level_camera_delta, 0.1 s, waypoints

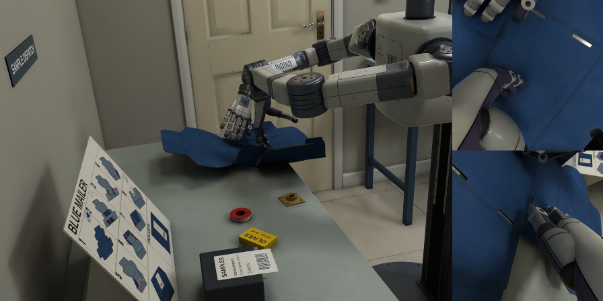R -28 625 1637, -48 88 5, -7 2 -100, 30, tips 55 104 74, 27 143 97, 6 154 101, -18 145 97, -40 122 85. L 130 582 1484, 70 71 -13, 69 -71 -13, 96, tips 15 17 120, 21 -112 121, 4 -111 122, -13 -112 118, -28 -109 99. Base. Camera 1440, -3 39 92, 100 9 0

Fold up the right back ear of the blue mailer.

R498502501500500500499t499501500i500501499m501500500r500500500l500500500 L499506499499500498500t499500500i501494497m500489497r501500501l500500499 B500500500
